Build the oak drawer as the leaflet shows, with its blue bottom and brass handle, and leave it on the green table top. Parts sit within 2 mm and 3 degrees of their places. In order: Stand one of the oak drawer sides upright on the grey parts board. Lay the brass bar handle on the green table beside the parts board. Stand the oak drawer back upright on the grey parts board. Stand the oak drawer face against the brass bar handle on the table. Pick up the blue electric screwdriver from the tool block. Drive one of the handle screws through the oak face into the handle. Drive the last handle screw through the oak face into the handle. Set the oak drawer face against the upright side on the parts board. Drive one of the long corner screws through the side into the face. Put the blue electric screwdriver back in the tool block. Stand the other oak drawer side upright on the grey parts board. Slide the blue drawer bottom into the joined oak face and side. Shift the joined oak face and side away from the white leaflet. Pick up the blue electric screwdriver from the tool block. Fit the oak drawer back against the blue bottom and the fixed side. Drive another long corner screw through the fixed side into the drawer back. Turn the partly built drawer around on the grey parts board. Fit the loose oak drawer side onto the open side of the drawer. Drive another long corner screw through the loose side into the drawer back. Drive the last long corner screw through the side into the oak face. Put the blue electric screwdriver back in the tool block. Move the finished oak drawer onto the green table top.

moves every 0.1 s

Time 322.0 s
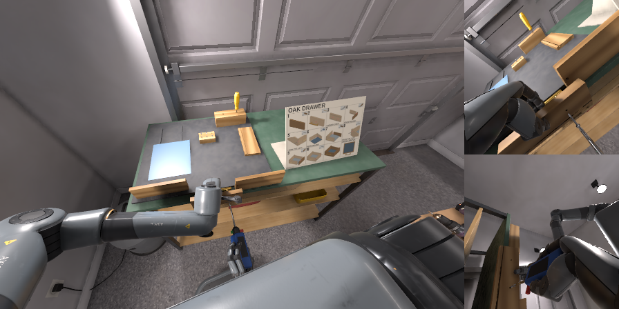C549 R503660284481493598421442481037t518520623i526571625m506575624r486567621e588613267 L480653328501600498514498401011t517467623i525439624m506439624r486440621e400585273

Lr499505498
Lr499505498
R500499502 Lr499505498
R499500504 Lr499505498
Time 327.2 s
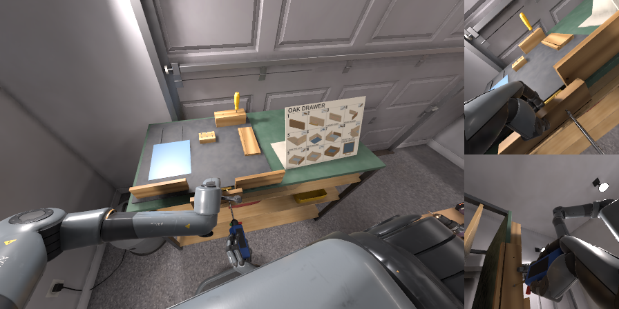C549 R501660291481493598421442480037t517520623i526571625m506575624r486567621e589613271 L480653328501600498515498401011t517467623i525438624m506439624r486440621e400585274

R501500504 Lr499505498
R501501504
R500501505
R499501504
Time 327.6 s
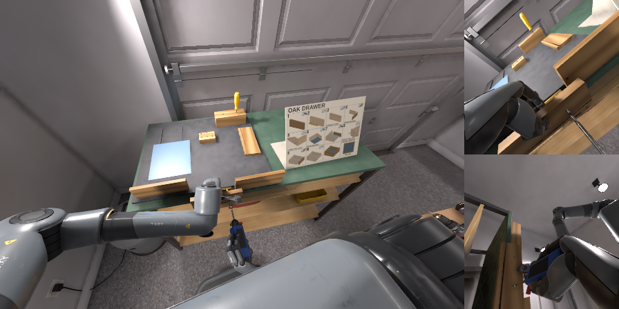C549 R502661291481493598421442480037t517520623i526571625m506575624r486567621e588613270 L480653328501600498515498401011t517467623i525438624m506439624r486440621e400585273

R499501504
R498501504 Lr499505498
Lr499505498
R498500504 Lr499505498
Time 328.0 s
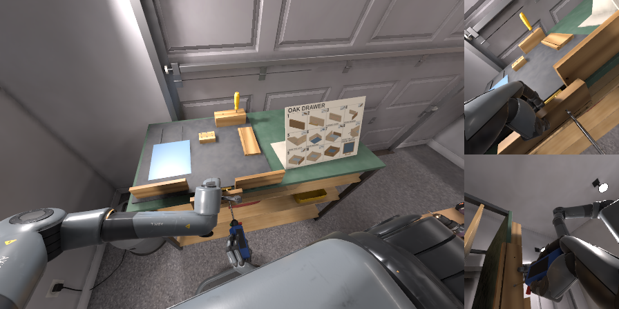C549 R501661291481492598421442480037t517520623i526571625m506575624r486567621e588613270 L480653328501600498515498401011t517467623i525438624m506439624r486440621e400585273

R498499504 Lr499505499
R497498504 Lr499504499
Lr499505498
R499498504 Li498525488r499506498
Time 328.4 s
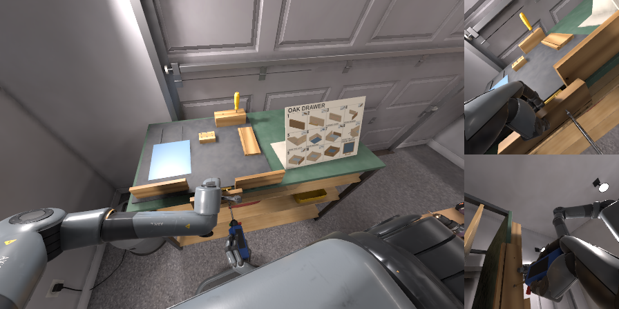C549 R501661291481493598421442480037t517520623i526571625m506575624r486567621e588613270 L480653328501600498515498401011t517467623i525438624m506439624r486440621e400585274

R500498504 Lr499505498
R500498505 Lr499505498
R500498505 Lr499505498
R501498504 Lr499505498
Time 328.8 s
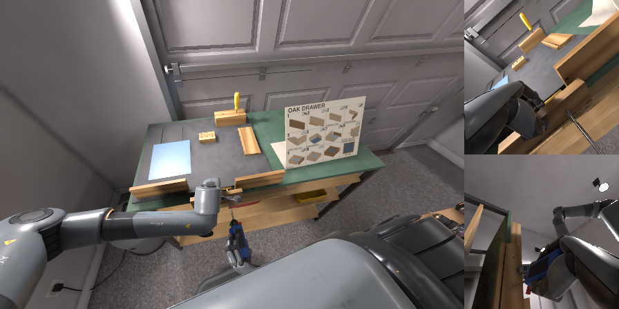C549 R501660291481493598421442481037t517520623i526571625m506575624r486567621e588613270 L480653328501600498515498401011t517466623i525438624m506439624r486440621e400585274

R500500504 Lr499505498
R500501504 Lr499505498
Lr499505499
Lr499505499
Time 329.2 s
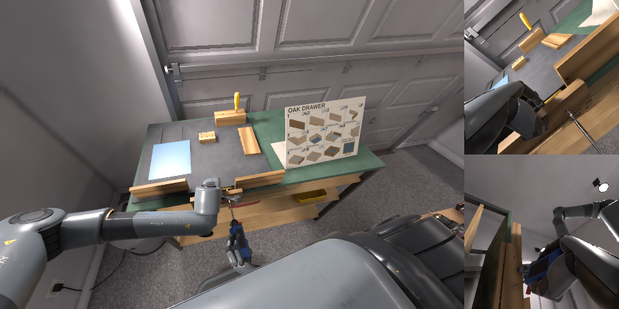C549 R501660291481493598421442480037t517520623i526571625m506575624r486567621e588613270 L480653328501600498515498401011t517466623i525438624m506439624r486440621e400585273

Lr499505498
R499500504 Lr499506498
hold
Lr499505498
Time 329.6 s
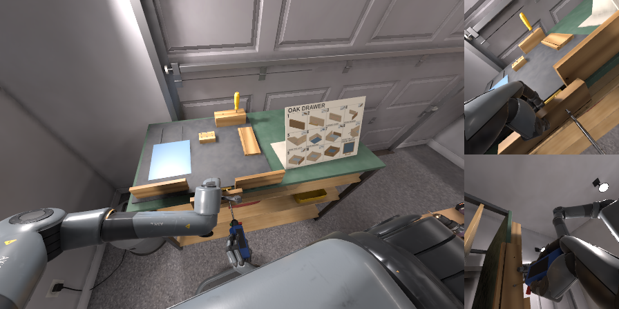C549 R501661291481493598421442480037t517520623i526571625m506575624r486567621e588613270 L480653328501600498515498401011t517467623i525438624m506439624r486440621e400585273

Lr499505498
hold
R499499505 Lr499505498
Lr499505498
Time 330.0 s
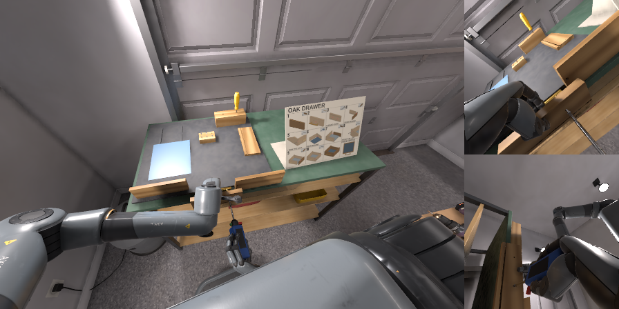C549 R501660291481493598421442480037t517520623i526571625m506575624r486567621e588613270 L480653328501600498515498401011t517466623i525438624m506439624r486440621e400585274

R499499504 Lr499505498
Lr499505498
R499500504499500501500 Lr499505499
Lr499505499
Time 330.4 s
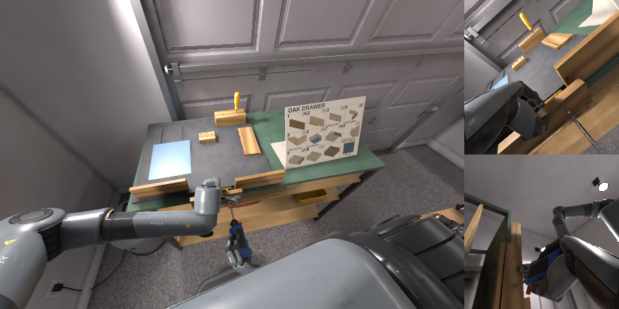C549 R501661291481493598421442481037t517520623i526571625m506575624r486567621e588613270 L480653328501600498515498401011t517467623i525438624m506439624r486440621e400585273

Lr499505498
Lr499506498
Lr499506498
Lr499505498
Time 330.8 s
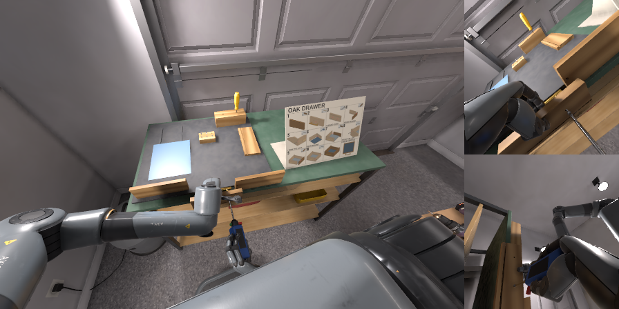C549 R501661291481493598421441481037t517520623i526571625m506575624r486567621e588613270 L480653328501600498515498401011t517467623i525438624m506439624r486440621e400585273

Lr499505498
hold
Lr499505498
R499499505 Lr499505498
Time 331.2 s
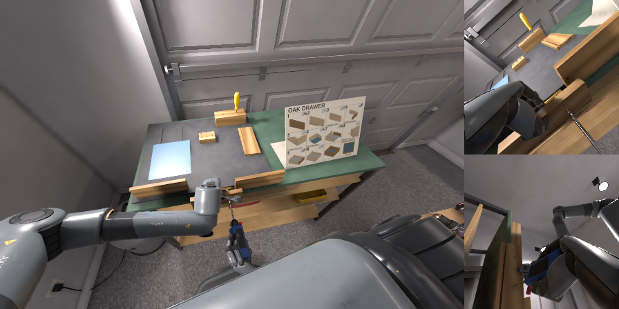C549 R501661291481493598421441481037t517520623i526571625m506575624r486567621e588613270 L480653328501600498515498401011t517467623i525438624m506439624r486440621e400585274

R499498504 Lr499505498
R498497504 Lr499505499
R499497504 Lr499505499
R500498505 Lr499505498
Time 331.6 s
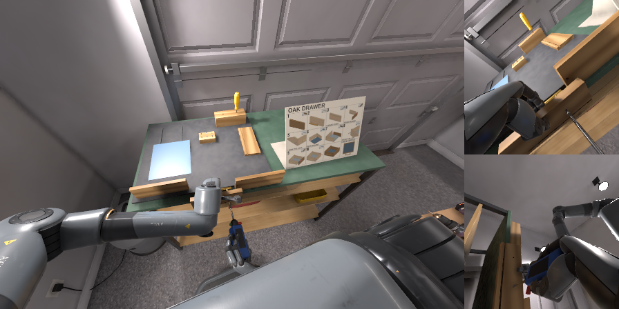C549 R501660291481493598421441481037t517520623i526571625m506575624r486567621e588613270 L480653328501600498515498401011t517466623i525438624m506439624r486440621e400585273

R501499505 Lr499506498
R502500505
Lr499505498
R501501505 Lm500513495r499505498
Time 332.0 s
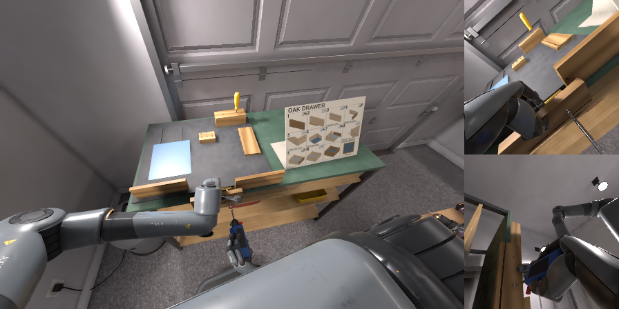C549 R502660291481493598421441481037t517520623i526571625m506575624r486567621e589613271 L480653328501600498515498401011t517467623i525438624m506439624r486440621e400585273

R500502504
R500502504
R499502505
R498501504
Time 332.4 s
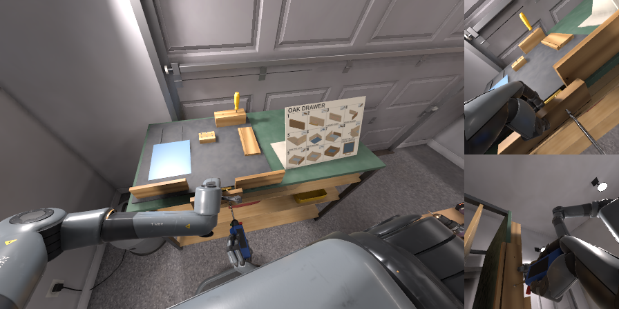C549 R502661291481493598421441480037t517520623i526571625m506575624r486567621e588613270 L480653328501600498515498401011t517466623i525438624m506439625r486440621e400585273

R497500504
R497500504
R497499504
R497498504
